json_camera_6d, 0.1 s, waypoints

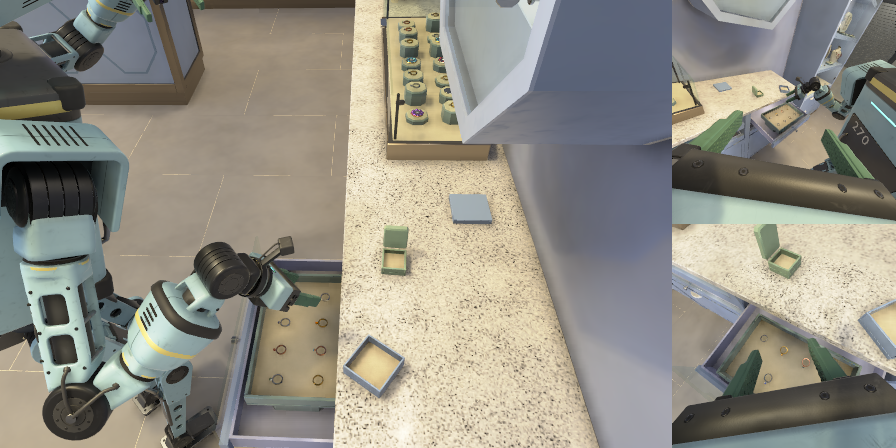R -65 127 911, 57 25 78, 61 51 -61, 65. L -357 -476 1034, 54 78 -31, -82 41 -41, 110. Camera 1688, -3 -69 -72
{"right": {"position": [-0.065, 0.127, 0.911], "rotation": [0.554, -0.821, -0.134, 0.610, 0.510, -0.607], "gripper": 0.065}, "left": {"position": [-0.357, -0.476, 1.034], "rotation": [0.193, -0.472, -0.860, -0.818, 0.407, -0.406], "gripper": 0.110}}

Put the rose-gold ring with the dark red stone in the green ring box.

{"right": {"position": [-0.075, 0.151, 0.930], "rotation": [0.609, -0.784, -0.120, 0.576, 0.541, -0.612], "gripper": 0.064}, "left": {"position": [-0.358, -0.477, 1.034], "rotation": [0.194, -0.471, -0.860, -0.817, 0.408, -0.408], "gripper": 0.110}}
